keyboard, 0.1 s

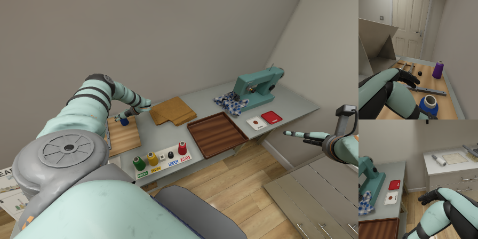R 384 343 217, -26 67 69, 93 36 0, 81, tips 13 -10 103, 18 89 104, 3 90 105. L -389 557 532, -64 59 50, 62 0 79, 69, tips 13 2 105, 18 -80 105, 3 -80 105. Base. Head 32 47. Camera 683, -2 76 65, 100 2 0

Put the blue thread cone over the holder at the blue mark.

L> a3 f9 w3 x9 index 1 1 0
